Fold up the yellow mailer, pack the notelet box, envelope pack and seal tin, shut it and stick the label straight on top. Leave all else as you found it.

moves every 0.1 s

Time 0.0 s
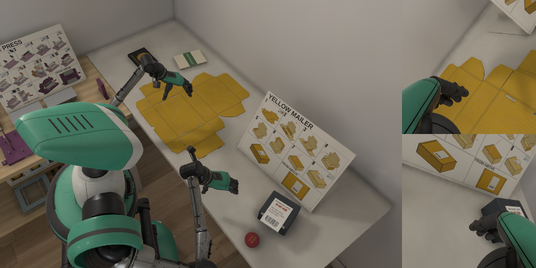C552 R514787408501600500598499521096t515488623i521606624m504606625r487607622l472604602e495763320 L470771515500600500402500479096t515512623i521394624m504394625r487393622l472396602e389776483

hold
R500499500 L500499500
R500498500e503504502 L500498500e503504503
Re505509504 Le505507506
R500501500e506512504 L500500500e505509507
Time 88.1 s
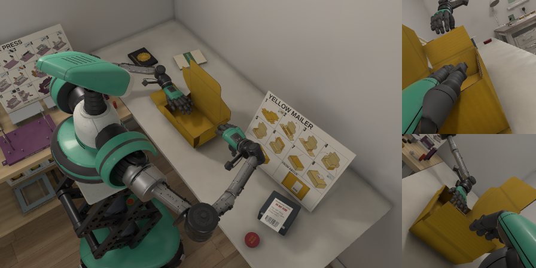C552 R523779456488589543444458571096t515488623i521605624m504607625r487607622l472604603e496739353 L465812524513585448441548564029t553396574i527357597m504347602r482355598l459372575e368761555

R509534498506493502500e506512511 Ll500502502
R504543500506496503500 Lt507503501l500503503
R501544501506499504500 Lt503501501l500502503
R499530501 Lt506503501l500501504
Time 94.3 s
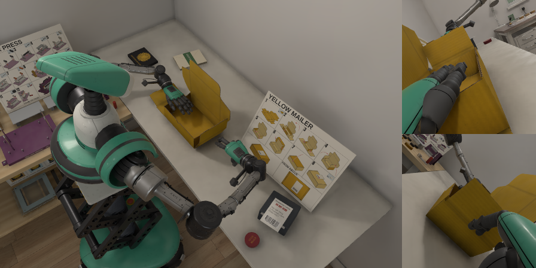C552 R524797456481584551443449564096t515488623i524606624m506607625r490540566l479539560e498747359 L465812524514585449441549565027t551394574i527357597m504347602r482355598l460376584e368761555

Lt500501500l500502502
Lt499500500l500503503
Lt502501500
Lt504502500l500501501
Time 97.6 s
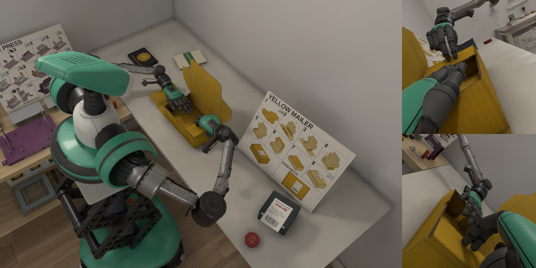C552 R500794487488590542440460569047t515513624i524575625m506576625r490540566l479539560e503754372 L465812524514585449441549565028t551395574i527357597m504347602r482355598l460376584e368761555

R500506503488502491500m501495500 Lt500500501
R501507502488502490500t500503500i500498500m500499500 Ll499502502
R501507503488503491500t501509499i499496499m500497499r500500499l500500498e508488511 Lt499500500
R502507502489503492500r500501498 Lt501501500
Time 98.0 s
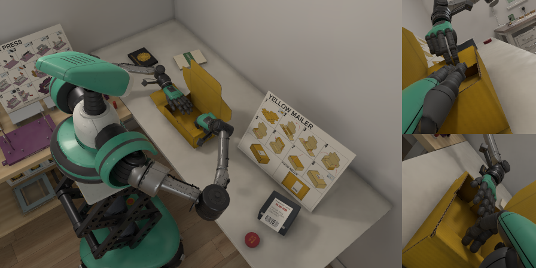C552 R500797487502597525439481577042t515516624i524575625m506573625r490540566l479539560e506750376 L465812524514585449441549565028t551394574i527357597m504347602r482355598l460377585e368761555

R502507501491502493500r500501498l500501498 Lt501501500
R502508501492501494500i500499500r500501498 Lt501500500l499502501
R502508500492501495500l501500499 Lt499499500
R503507500493502495500r500500499
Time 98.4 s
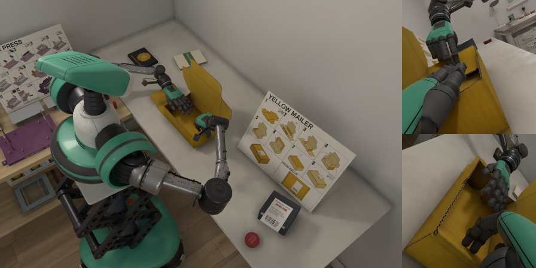C552 R501800486511599513440497580036t516522623i523573625m507571624r490541563l479540557e508748380 L465812524514585449441549565027t551394574i527357597m504347602r482355598l460378585e368761555

R503507500495501496500 Lt499500500l500502502
R502505500l500500499 Lt501501500l500501502
R502503500499500499500t500503500i500496500m500496500
Lt500500501l500502502
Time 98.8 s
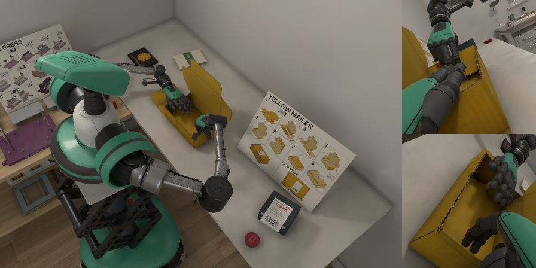C552 R502801486515598508441502581034t516522623i523572625m507571625r490541563l479539557e508747381 L465812524514585449441549565028t550394574i527357597m504347602r482355598l460378586e368761555

Rt500503500i500496500 Ll500501501
Rt500503500i500496500m500496500 L501501501500500500500t499500500l500501501
Ri500496500 Lt501501500l500501502
Rt500503500i500496500m499496500 Lt502501500l500501501
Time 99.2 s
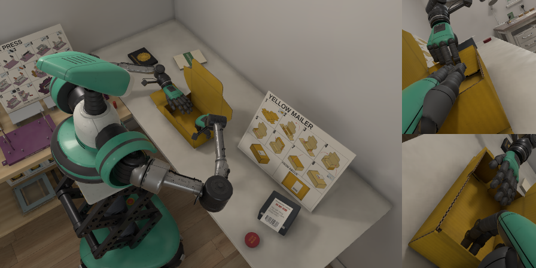C552 R502801486516598508441503581027t516526623i524569625m507567625r490541563l479539556e508748381 L465811524515585450442548565028t550395574i527357597m504347602r482355598l460379587e368761555

Rt500503500i500496500m499496499 Lt500499500l500499500
Rt500503500m500496499 Ll500498498
Rt500504499i499495499m500495499 L500503500t498500500
Rt500506499i499494499m500494499r500500499 Lt500501500
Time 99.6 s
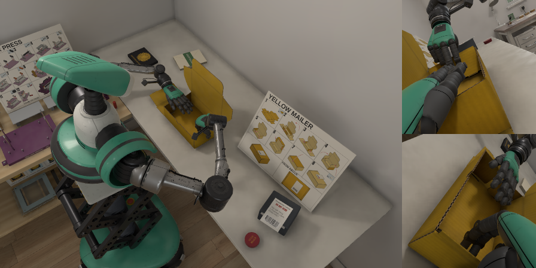C552 R502801486516598508441503581024t516527624i524567625m506566625r490541563l479539556e508747381 L465811524515585450442549565027t551394574i527357597m504347602r482355598l460378587e368761555

Rt500507499i499494499 Lt502502500
Rt500509498i499494499m500494498r500500499l500501499 Lt503501500
R501499500501500501500t500511497i499493498m500493497r500500499 L498508499498500503500l499498497
R501499500502500502500t500512497i499492498m500492497r500501499 L497511498496500504500t503501500
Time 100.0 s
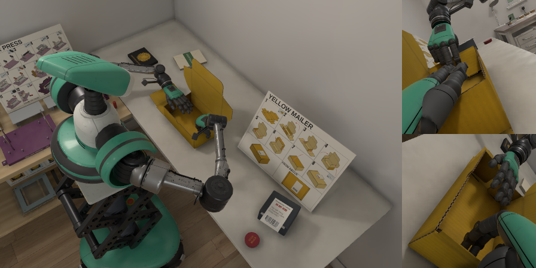C552 R502801486515598509441502581021t516528624i523565625m506564625r490541562l478540556e508747381 L465811524514585449442549565029t553396574i527357597m504347602r482355598l461379588e368761555

R501501499t501512497m499492497r500501499l500500499 L497512498t500500501l499498496
R502503498t501513496i499492498m499491497r500500499 Lt499500500l499498496
R503504498t501514496i499491498m499490497r500500499 Ll499498496
R503505498 Lt498499499l499498496
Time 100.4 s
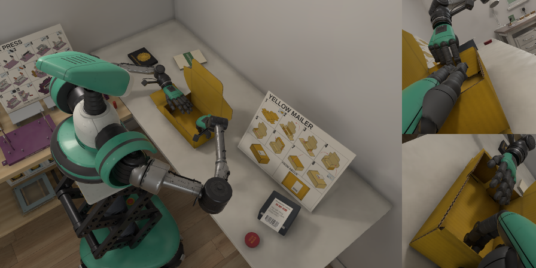C552 R502802485514598510441500581018t515531623i523564625m506563625r490541560l478540555e508748380 L465811524514585449442549565029t552396574i527357597m504347602r482355598l460377586e368761555

R503506498500500499500t502514496i499490497m500490496r500501499l501500499 Lt501500500l499498496
R503506497501500499500t502515496i499490497m500489496r500501498 Lt501500500l499498496
R503506497501500498500t502515495i499489496m500489495l500501499 Lt500499500l499498495
R503506498501500497500 Lt499500500l499498494
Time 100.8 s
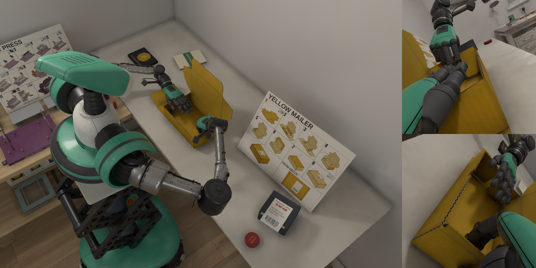C552 R502802485516598512441499580014t515534623i523563625m506563625r490542559l479540554e507748378 L465811524514585449442549565028t553395574i527357597m504347602r482355598l460376584e368761555

R502506498501500497500t503515495i499488496m499487495l500501499 Lt498500500l499498495
R502506498502500497500 Lt499500500l499498494
R503506498502500497500t503516494i498487495m499486494r499500499 Lt498499500l499499497
R503506498502500497500 Ll499501500
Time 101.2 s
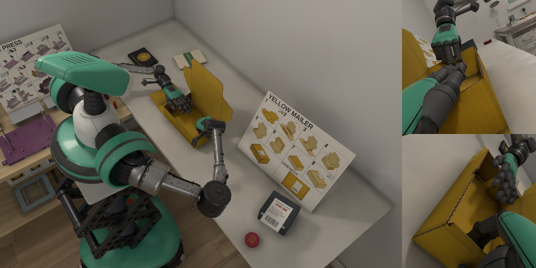C552 R503802485521597516440500580012t515535622i524562625m506562625r490543558l478541553e507748377 L465812524513584448441549564028t551395574i527357597m504347602r482355598l459372576e368761555

R503506498t503518493i498487495r500500499l500500499 Ll500502502
Rt503518493i498486495m499486493r500500499 Lt499500500l500502503
Lt500501500l501502504
Rt504519493i498485495m499485492r500500499l500500499 Ll501502504
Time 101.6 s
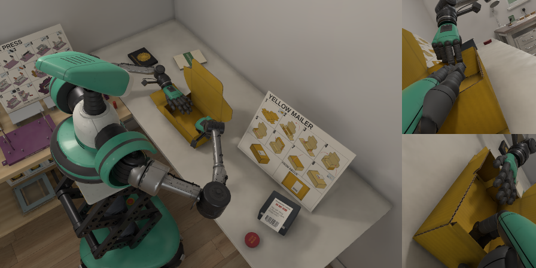C552 R503802485522596517440500580011t515536622i524562625m506561625r490543557l478541552e506748376 L465811524513584448441549564027t550394574i527357597m504347602r482355598l459374579e368761555

Lt500500501l501502504
Ll500502504
Lt499500501
Lt499500500l500502503
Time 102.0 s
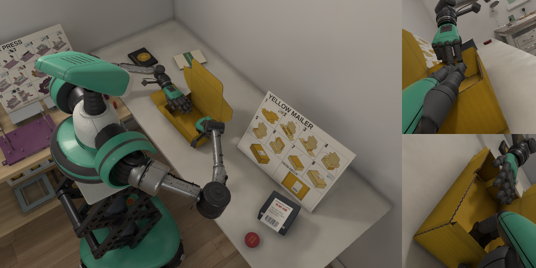C552 R503803484522596517440500580010t515536622i524562625m505561625r490543556l478541551e506748376 L465811524514585448441549564027t550394574i527357597m504347602r482355598l460376582e368761555

Lt500501500
R503505499500501499500 Lt502501500l500502503
R503505498
R503505498500500499500 Lt501500500l500502503
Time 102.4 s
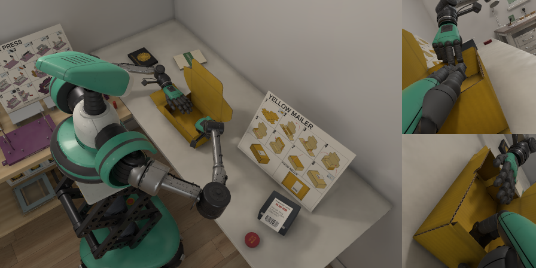C552 R503803484523596517441500581010t515536622i524562625m505561625r490543556l478541551e506748375 L465811524514585448441549564028t551395574i527357597m504347602r482355598l460377584e368761555

R503505498501500499500 Ll500502503
Ll500502503
R503505498500500499500
R503504498
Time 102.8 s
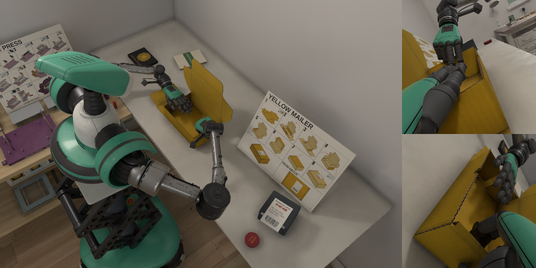C552 R503803484524595519440499580010t515537622i524562625m505561625r490543556l478541551e506748375 L465811524514585449441549565028t551395574i527357597m504347602r482355598l460377586e368761555

R504503498
R504502498 Ll499501501
R504501498
Rt504517494i497484494m500485493
R504500498
R504499497
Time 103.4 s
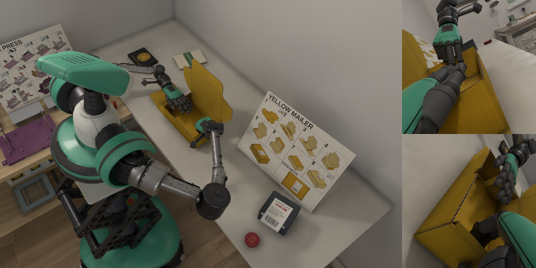C552 R503802484525595518440500580009t516537622i524561625m505561625r490543556l478541551e506748374 L465811524514585449441549565028t551395574i527357597m504347602r482355598l460378586e368761555

Lt500500501l500500501
hold
Ll499500500
Lt499500500
